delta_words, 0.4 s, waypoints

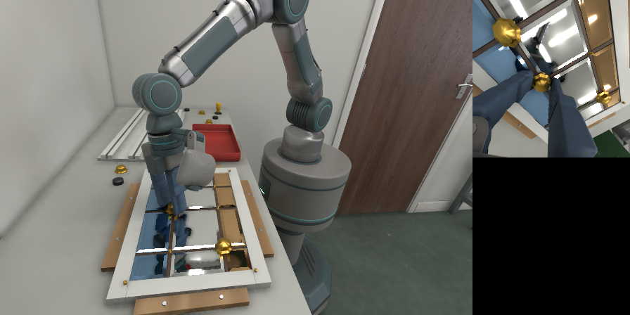R -101 369 431, 15 98 -12, 79 -19 -58, 33. Base. Camera 405, 4 48 88, 100 -8 0

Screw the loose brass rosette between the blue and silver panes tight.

R right 2 away 13 ccw 55 B500500500
